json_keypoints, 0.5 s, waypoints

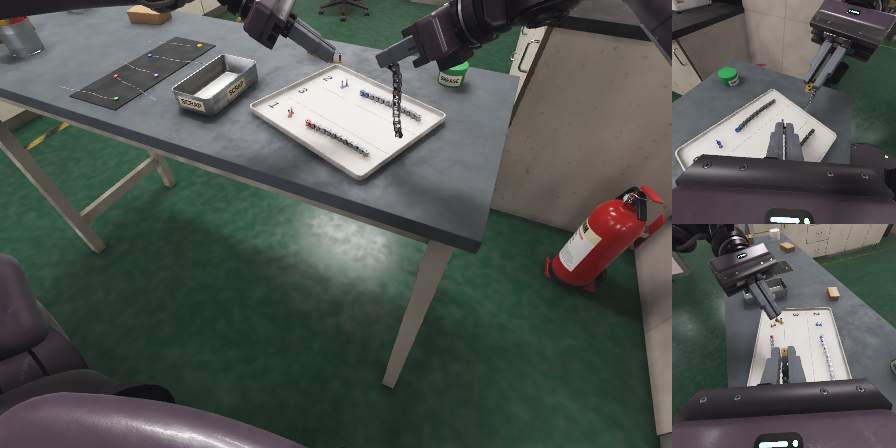R 629 177 978, 22 78 -59, 96 -27 0, 9. L 640 284 961, 28 -78 -56, -94 -33 0, 3. Camera 127 34 1208, 59 27 -76, 41 -91 0
{"right": {"points": [602.0, 83.0, 1048.6, 614.4, 180.5, 978.2, 642.7, 172.6, 978.4]}, "left": {"points": [607.3, 378.0, 1028.4, 629.8, 280.5, 961.2, 651.0, 288.0, 961.1]}}

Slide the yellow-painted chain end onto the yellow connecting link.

{"right": {"points": [589.7, 65.3, 1065.3, 596.6, 162.4, 994.4, 616.3, 158.9, 994.4]}, "left": {"points": [621.1, 337.3, 1042.5, 607.2, 237.9, 976.0, 627.2, 237.1, 976.0]}}
